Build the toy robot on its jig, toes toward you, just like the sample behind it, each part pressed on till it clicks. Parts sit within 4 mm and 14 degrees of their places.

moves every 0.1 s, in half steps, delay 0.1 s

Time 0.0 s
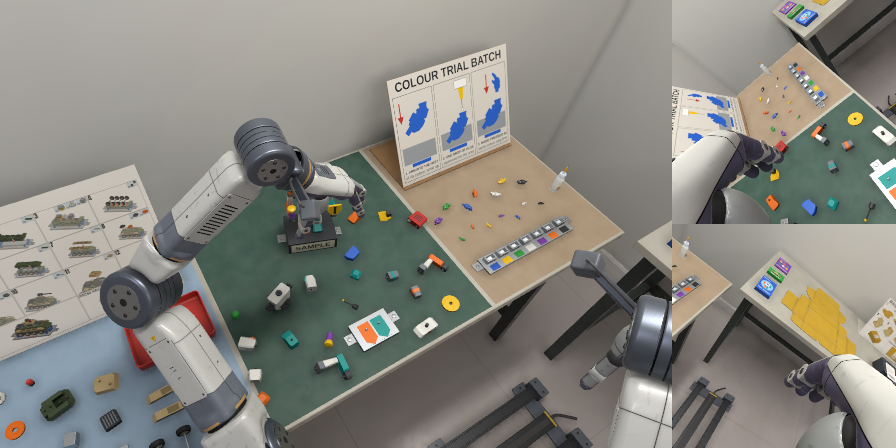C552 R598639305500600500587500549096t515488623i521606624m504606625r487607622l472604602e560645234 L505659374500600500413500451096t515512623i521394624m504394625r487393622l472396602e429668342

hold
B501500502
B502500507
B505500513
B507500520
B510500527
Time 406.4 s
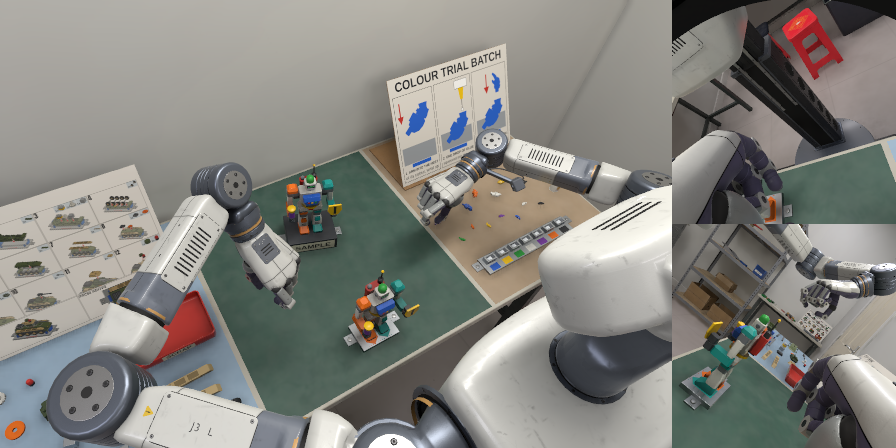C552 R563704409462587468434450444022t517522606i517573607m506544574r490540566l479539559e660663396 L479681349498600502423497564017t517476607i517431608m506457574r490460566l479460559e438644292

hold
hold
hold
hold
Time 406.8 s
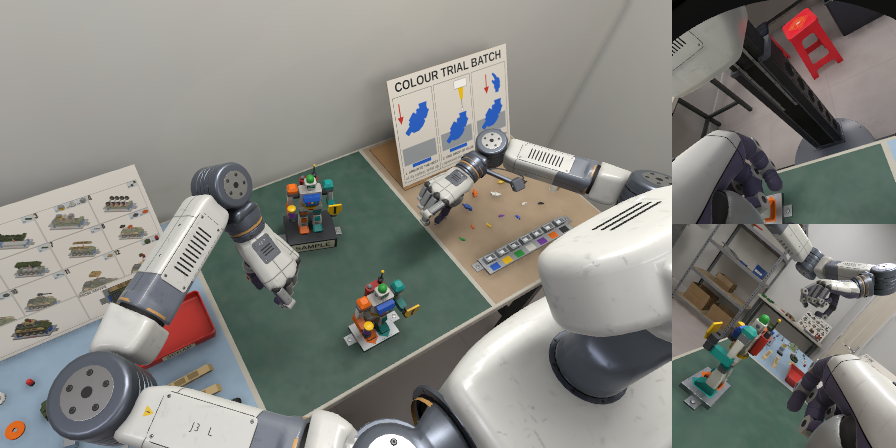C552 R562704409462587468434450444022t517522606i517573607m506544574r490540566l479539559e660663397 L479681349498600502423497564017t517476607i517431608m506457574r490460566l479460559e438644292

done
